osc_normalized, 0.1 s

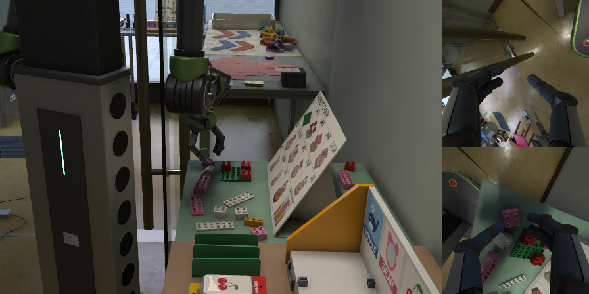R 329 -148 807, 16 -13 -98, 75 -63 21, 38, tips 0 -28 145, 12 28 147, -12 27 146. L 336 167 862, 52 -11 -85, -83 17 -53, 41, tips 0 29 145, 12 -28 147, -12 -28 147. Base. Camera -1048 -775 1436, 85 36 -37, 40 -92 2

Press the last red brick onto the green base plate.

[0.077, -0.066, 0.009, 0.015, -0.006, -0.015, 0.37, 0.000, 0.000, 0.000, 0.000, 0.000, 0.000, 0.000, 0.000, 0.000, 0.000, 0.000, 0.000, 0.000, 0.000, 0.000, 0.35, 0.000, 0.000, 0.000, 0.000, 0.000, 0.000, 0.000, 0.000, 0.000, 0.000, 0.000, 0.000]
